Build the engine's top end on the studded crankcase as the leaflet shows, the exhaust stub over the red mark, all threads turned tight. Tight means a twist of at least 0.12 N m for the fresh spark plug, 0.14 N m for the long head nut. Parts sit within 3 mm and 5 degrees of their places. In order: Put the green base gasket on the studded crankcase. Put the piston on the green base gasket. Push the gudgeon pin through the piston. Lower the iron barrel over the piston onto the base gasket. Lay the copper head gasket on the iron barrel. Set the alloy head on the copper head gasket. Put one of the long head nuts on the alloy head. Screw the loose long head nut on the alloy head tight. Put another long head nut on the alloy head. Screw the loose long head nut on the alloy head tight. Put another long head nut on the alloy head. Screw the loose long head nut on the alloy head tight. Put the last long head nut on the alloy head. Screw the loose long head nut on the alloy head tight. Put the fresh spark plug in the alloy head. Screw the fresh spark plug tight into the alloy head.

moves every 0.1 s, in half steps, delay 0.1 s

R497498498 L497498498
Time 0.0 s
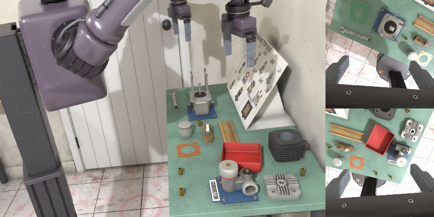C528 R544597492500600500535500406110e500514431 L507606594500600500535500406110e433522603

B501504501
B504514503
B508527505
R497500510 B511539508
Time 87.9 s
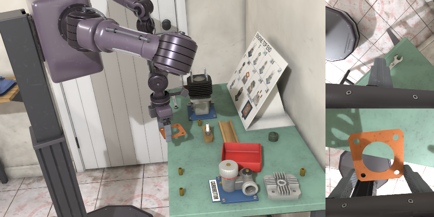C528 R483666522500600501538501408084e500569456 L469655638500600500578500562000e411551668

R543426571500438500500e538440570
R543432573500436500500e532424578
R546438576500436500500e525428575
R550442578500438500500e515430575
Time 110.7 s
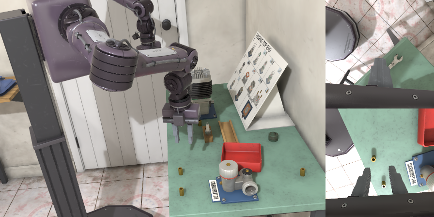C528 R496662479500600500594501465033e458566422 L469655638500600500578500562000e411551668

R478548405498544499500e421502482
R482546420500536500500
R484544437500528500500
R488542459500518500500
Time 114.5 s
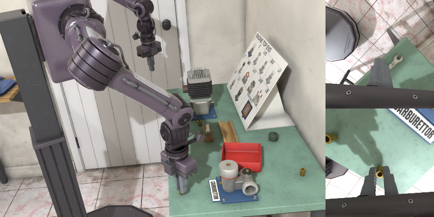C528 R492683459500600500567500426012e453561421 L469655638500600500578500562000e411551668

R515454561500442500500
R521456573500426500500
R523458576500418500500
R521460577500414500500
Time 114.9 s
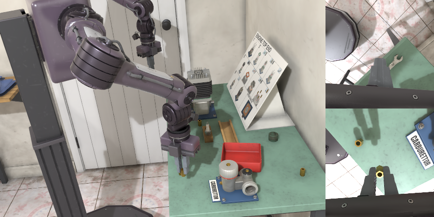C528 R496673472500600500593500464012e460563423 L469655638500600500578500562000e411551668

R519462573500414500500
R518464570500416500500
R518466570500416500500
R519468569500416500500
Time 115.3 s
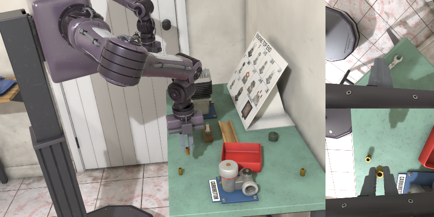C528 R501665488500600500596500529012e473565429 L469655638500600500578500562000e411551668

R519468566500414500500e563500539
R517470565500414500500e561492542
R518470563501416498500e556494548
R516472563500416500500e555492547
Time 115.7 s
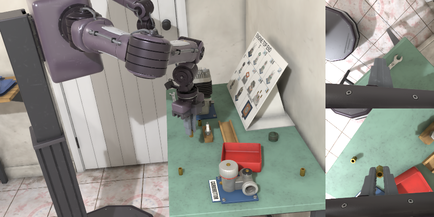C528 R505658503500600500558500582012e486564438 L469655638500600500578500562000e411551668

R516472563500416500500
R517472565502416501500
R516472563502414501500e547466561 Le503500500
R517472562501414498500e543452563
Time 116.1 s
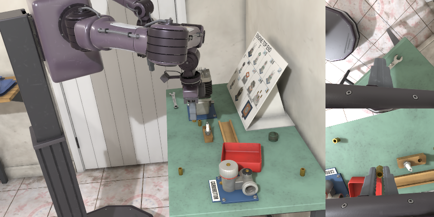C528 R509652517499600500497500600012e497560451 L469655638500600500578500562000e411551668

R518470560501416498500e537458564
R517472562500416500500e534460569
R517474565501414498500e529458573
R517474565501414498500
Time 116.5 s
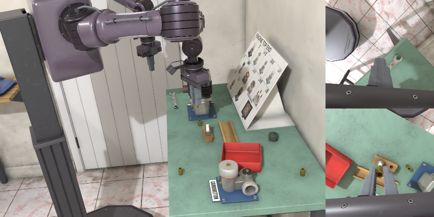C528 R514646531500600500437500577012e504551465 L469655638500600500578500562000e411551668

R517470565500414500500
R519472566500416500500
R518474567502416501500
R519472569502414501500
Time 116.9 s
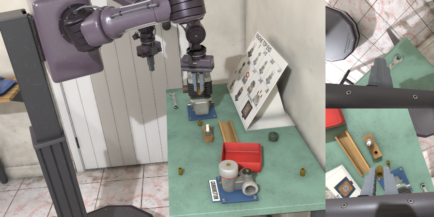C528 R518641546500600500403500523012e507546479 L469655639500600500578500562000e411551668

R520472571501414498500e504472580
R522472575501414498500e498466585
R522472578501414498500e494474587
R523472581501418498500e490480589
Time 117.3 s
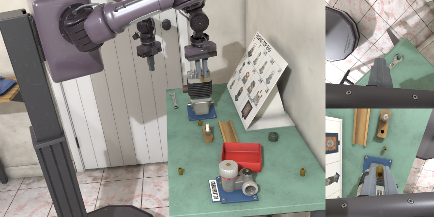C528 R524634565500600500413500451012e507539497 L469655639500600500578500562000e411551668

R522478578500424500500
R518492563500438500500
R513508544501456498500
R506520519503478500500
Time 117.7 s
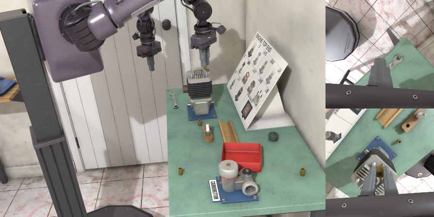C528 R528632579500600500442500419012e504537513 L469655639500600500578500562000e411551668

R502522501
R500516497
R498508496500500500500
hold
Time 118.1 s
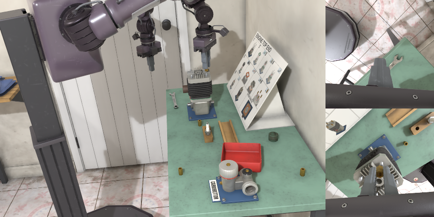C528 R528636581500600501447500415012e504539514 L469655638500600500578500562000e411551668

hold
hold
hold
hold
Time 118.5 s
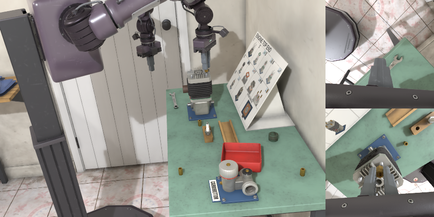C528 R528636581500600500447500415012e504539514 L469655639500600500578500562000e411551668

hold
R499500494
R498500493
R498498493
hold
R498498496
